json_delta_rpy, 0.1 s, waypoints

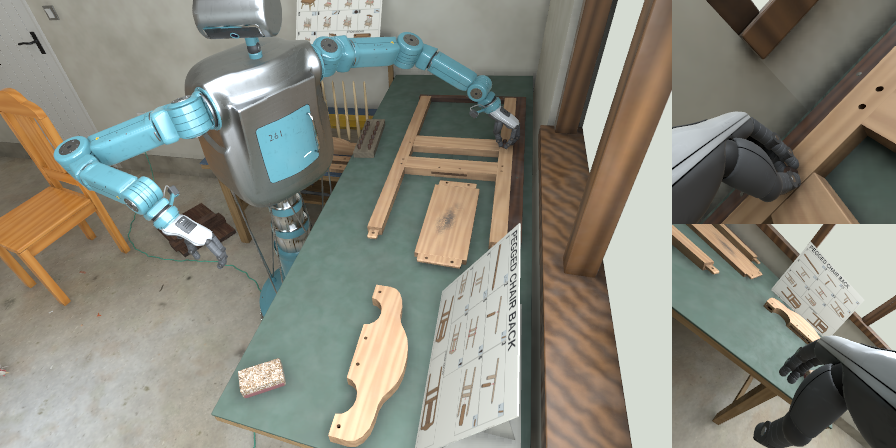R 291 -402 166, 0 0 -100, 91 42 0, 64, tips 15 7 124, 21 86 125, 5 86 125. L 470 666 45, 0 0 -100, -91 -42 0, 3, tips 15 -37 124, 23 -55 125, 6 -57 124. Base. Camera 1137 -593 896, -62 44 -65, 66 74 -13

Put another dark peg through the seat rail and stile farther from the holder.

{"right": {"position": {"x": 0.4, "y": 0.5, "z": 0.5}, "rotation": {"roll": 0.2, "pitch": 0.0, "yaw": 0.0}, "grip": 0.68, "thumb": {"thumb_x": -0.6, "thumb_y": 0.0, "thumb_z": -0.2}, "index": {"index_x": 0.0, "index_y": 0.3, "index_z": -0.1}, "middle": {"middle_x": 0.0, "middle_y": 0.6, "middle_z": 0.0}}, "left": {"position": {"x": -0.6, "y": 0.5, "z": -0.6}, "rotation": {"roll": 0.0, "pitch": 0.2, "yaw": -0.6}, "thumb": {"thumb_x": 0.0, "thumb_y": 1.0, "thumb_z": 0.0}, "index": {"index_x": 0.0, "index_y": -1.0, "index_z": 0.0}, "middle": {"middle_x": -0.1, "middle_y": -0.9, "middle_z": 0.0}}, "base": {"forward": 0.0, "left": -0.1, "turn_left": 0.0}}
